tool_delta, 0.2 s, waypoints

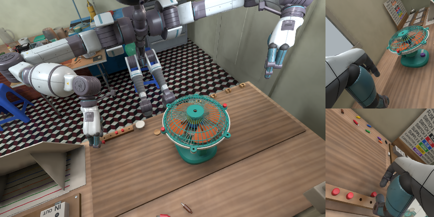R -370 602 394, -17 98 -5, 9 -3 -100, 10, tips 24 37 133, 26 80 135, 8 54 93. L 343 393 513, -7 99 -15, 41 17 90, 38, tips 22 -18 153, 22 -98 155, 9 -54 92. Base. Camera 1454, -10 73 67, 99 13 0

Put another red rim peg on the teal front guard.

R503499515500500500501t500500500i500500500m500500500 L500500500500500500501t500500500i501500500m500500500 B500500500
